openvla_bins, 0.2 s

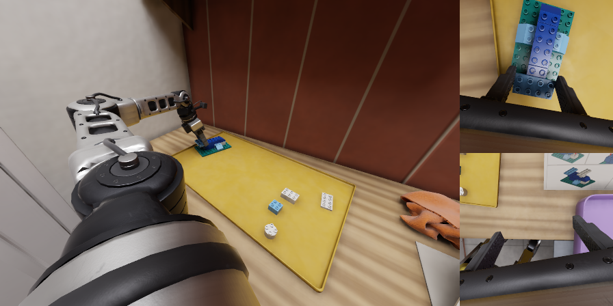R 297 162 66, 13 60 79, 93 21 -32, 110. L -128 -60 730, 29 67 68, 55 47 -70, 63. Base. Head 62 34. Camera 418, 0 -83 -56

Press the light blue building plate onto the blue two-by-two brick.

128 128 128 128 128 128 255 128 128 128 128 128 128 176 128 128 128 128 128
